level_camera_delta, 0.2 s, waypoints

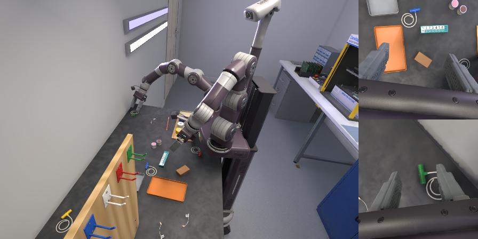R -277 789 1271, -37 82 -43, -75 1 66, 60. L 42 594 684, -38 89 24, 44 -6 89, 94. Base. Camera 860, 5 57 82, 100 -8 0

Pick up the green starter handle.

R494508496500499500467 L500500500 B500500500
